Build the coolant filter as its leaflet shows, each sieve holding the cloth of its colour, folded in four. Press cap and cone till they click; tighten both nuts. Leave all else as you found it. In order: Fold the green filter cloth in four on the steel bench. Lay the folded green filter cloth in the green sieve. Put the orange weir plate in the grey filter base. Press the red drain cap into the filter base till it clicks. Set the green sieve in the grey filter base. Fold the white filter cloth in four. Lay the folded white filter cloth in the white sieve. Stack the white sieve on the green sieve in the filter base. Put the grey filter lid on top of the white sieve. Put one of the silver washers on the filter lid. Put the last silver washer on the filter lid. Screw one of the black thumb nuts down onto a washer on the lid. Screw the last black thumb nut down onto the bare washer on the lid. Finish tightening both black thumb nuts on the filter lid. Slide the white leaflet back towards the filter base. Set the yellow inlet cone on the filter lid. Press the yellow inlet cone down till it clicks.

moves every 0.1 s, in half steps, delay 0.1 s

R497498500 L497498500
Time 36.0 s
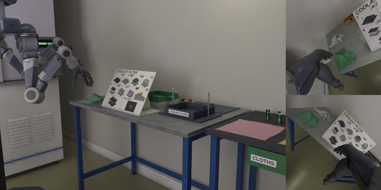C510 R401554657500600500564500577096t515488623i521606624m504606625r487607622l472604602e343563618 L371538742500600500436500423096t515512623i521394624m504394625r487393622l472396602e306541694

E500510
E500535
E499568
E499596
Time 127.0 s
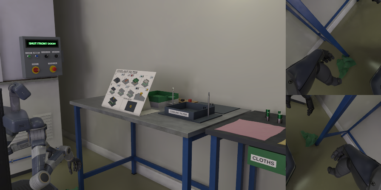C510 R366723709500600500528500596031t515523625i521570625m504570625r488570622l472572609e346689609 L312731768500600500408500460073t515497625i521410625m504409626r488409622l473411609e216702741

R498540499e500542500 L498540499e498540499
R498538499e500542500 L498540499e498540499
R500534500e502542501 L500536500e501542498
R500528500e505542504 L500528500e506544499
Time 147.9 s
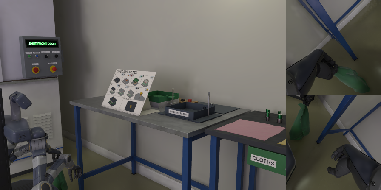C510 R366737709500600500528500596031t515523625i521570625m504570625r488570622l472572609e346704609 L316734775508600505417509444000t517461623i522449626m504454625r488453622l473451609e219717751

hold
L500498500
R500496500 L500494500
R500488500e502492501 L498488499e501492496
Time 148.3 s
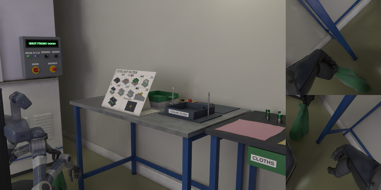C510 R366737709500600500528500596031t515523625i521570625m504570625r488570622l472572609e346704609 L316734775507600505417509444000t517461623i522449626m504454625r488453622l473451609e219717751

R500480500e500482500 L498482499e498482496
R500476500e500474500 L500476500e498474499
R498472499e500470500 L500470500e500468500
R498464499e500464500 L500464500e500462500
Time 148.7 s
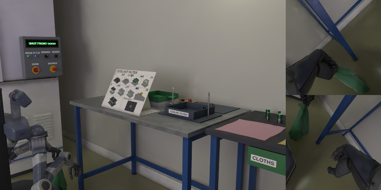C510 R366732709500600500528500596031t515523625i521570625m504570625r488570622l472572609e346701609 L316730775507600505417509444000t517461623i522449626m504454625r488453622l473451609e219714750

R500458500e500460500 L500458500e500460500
R500452500e502460501 L500452500e503460500
R498448499e505460504 L498448499e507462498
R498450499e503460503 L498452499e504462498
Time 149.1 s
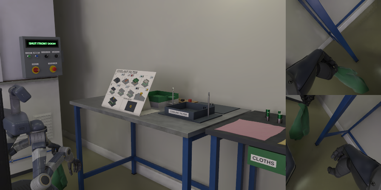C510 R366722709500600500528500596031t515523625i521570625m504570625r488570622l472572609e346692610 L316720775507600505417509444000t517461623i522449626m504454625r488453622l473451609e220705750

R500458500e502460501 L500458500e500460500
R500458500e502460501 L500458500e500460500
R498458499e500460500 L500458500e500460500
R498458499e500460500 L498458499e500460500
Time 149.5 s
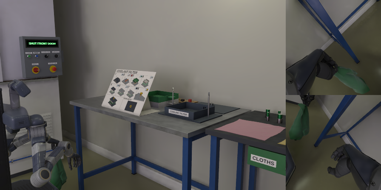C510 R366713709500600500528500596031t515523625i521570625m504569625r488570622l472572609e347683610 L316710775508600505417509444000t517461623i522449626m504454625r488453622l473451609e221697750

R500462500e500460500 L498460499e497460500
R500460500e502460501 L498460499e498460499
R500460500e500460500 L500460500e498460499
R498458499e500460500 L500458500e500458500
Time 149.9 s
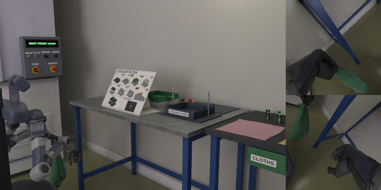C510 R366704709500600500528500596031t515523625i521570625m504570625r488570622l472572609e347675610 L316701775507600505417509444000t517461623i522449626m504454625r488453622l473451609e221688750

R498460499e500460500 L500460500e499458502
R498460499e500460500 L498460499e497458500
R500462500e500460500 L498460499e497458500
R500458500e502460501 L500458500e500460500
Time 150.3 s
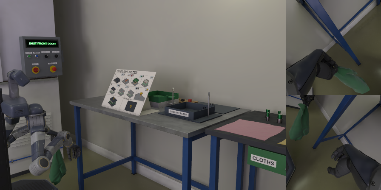C510 R366694709500600500528500596031t515523625i521570625m504569625r488570622l472572609e347663610 L316691775508600505417509444000t517461623i522449626m504454625r488453622l473451609e221677750

R498458499e502460501 L500458500e500460500
R498458499e500460500 L498460499e498460499
R498460499e500460500 L498460499e498460499
R500460500e500460500 L500460500e498460499
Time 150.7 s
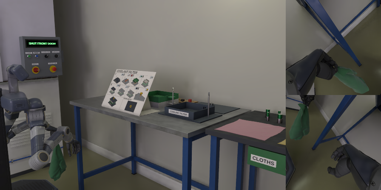C510 R366686709500600500528500596031t515523625i521570625m504570625r488570622l472572609e347657610 L316684775507600505417509444000t517461623i522449626m504454625r488453622l473451609e221670750

R500458500e502460501 L500456500e500460500
R498458499e500460500 L498458499e500458500
R498460499e500460500 L498460499e497458500
R498458499e502460501 L498458499e500460500
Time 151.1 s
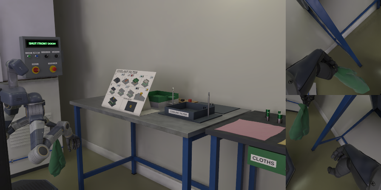C510 R366676709500600500528500596031t515523625i521570625m504570625r488570622l472572609e347645610 L316674775508600505417509444000t517461623i522449626m504454625r488453622l473451609e221659750

R498458499e502462501 L500458500e500460500
R500460500e500460500 L500460500e498460499
R500460500e500460500 L498460499e498458499
R498458499e500460500 L498458499e498458499
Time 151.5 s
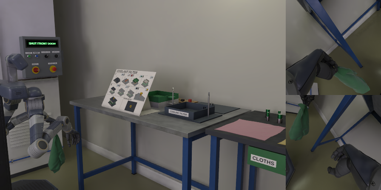C510 R366668709500600500528500596031t515523625i521570625m504570625r488570622l472572609e347639610 L316666775508600505417509444000t517461623i522449626m504454625r488453622l473451609e221652750

R498458499e500460500 L497456500e500458500
R497458500e502460501 L500458500e500458500
R497460500e500460500 L500460500e497458500
R498458499e500460500 L498458499e497458500
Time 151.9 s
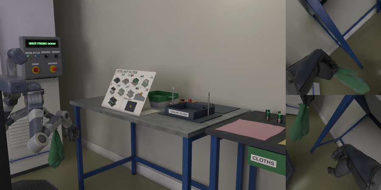C510 R366659709500600500528500596031t515523625i521570625m504570625r488570622l472572609e347630610 L316657775508600505417509444000t517461623i522449626m504454625r488453622l473451609e221643750

R501458498e500460500 L498458499e498460499
R498458499e500460500 L498458499e498458499
R498460499e500458500 L498460499e497458500
R498458499e502460501 L498458499e500460500
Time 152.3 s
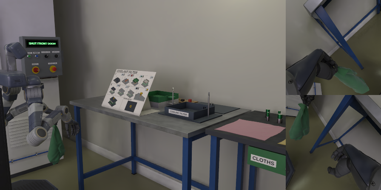C510 R366650709500600500528500596031t515523625i521570625m504570625r488570622l472572609e346621610 L316648775507600505417509444000t517461623i522449626m504454625r488453622l473451609e221634750

R498458499e502460501 L500458500e500460500
R497460500e500460500 L500460500e497458500
R500466500e498458499 L498466499e494456501
R500472500e497460497 L497470500e492454501
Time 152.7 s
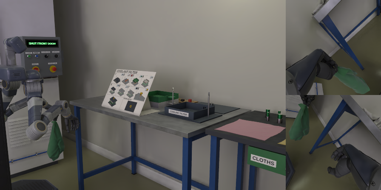C510 R366641709500600500528500596031t515523625i521570625m504570625r488570622l472572609e346611610 L316639775508600505417509444000t517461623i522449626m504454625r488453622l473451609e221625750

R498476499e498470499 L497476500e494466501
R498482499e500482500 L498484499e497482500
R498490499e500492500 L500490497e500492500
Re500498500 Le500498500
